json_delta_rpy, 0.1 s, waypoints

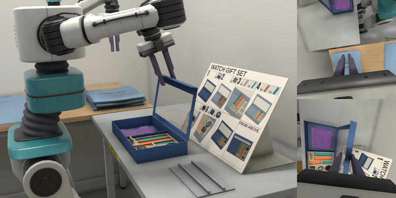R 449 -87 217, 31 -1 -95, 95 -5 31, 36. L 370 330 312, 0 -1 -100, -100 5 -1, 13. Base. Camera -75 -1226 447, 35 91 -23, 93 -37 -4

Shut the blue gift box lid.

{"right": {"position": {"x": -32.5, "y": 1.9, "z": 4.3}, "rotation": {"roll": -0.1, "pitch": 0.3, "yaw": 0.0}}}
